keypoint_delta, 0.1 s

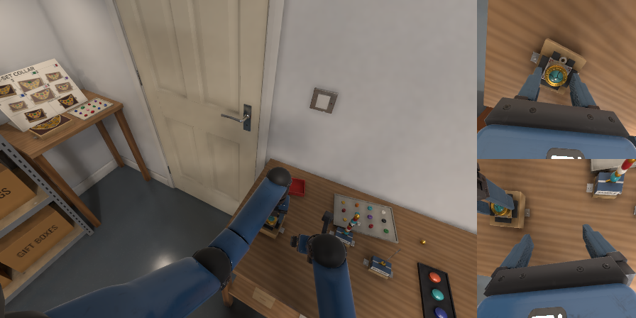R 229 701 315, 11 88 46, 97 0 -25, 94. L 126 743 443, 1 100 1, 97 0 -24, 54. Base. Camera 802, 0 70 71, 100 0 0

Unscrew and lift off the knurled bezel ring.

R500500500 L501511502496501497496500497 B500500500
